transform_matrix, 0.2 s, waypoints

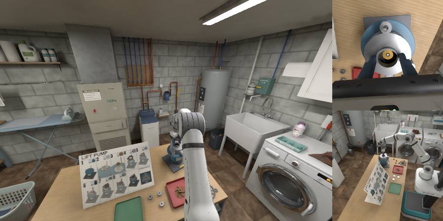R 664 -186 189, 0 1 -100, 27 -96 -1, 52. Base. Camera 12 121 780, 87 -29 -39, -32 -95 0
matrix: 0.961 0.275 0.002 0.664 0.275 -0.961 0.007 -0.186 0.004 -0.006 -1.000 0.189; gripper: 0.052
base: 0.000 0.000 0.000

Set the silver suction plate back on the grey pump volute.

matrix: 0.962 0.274 0.002 0.665 0.274 -0.962 0.006 -0.186 0.003 -0.005 -1.000 0.188; gripper: 0.062
base: 0.000 0.000 -0.001
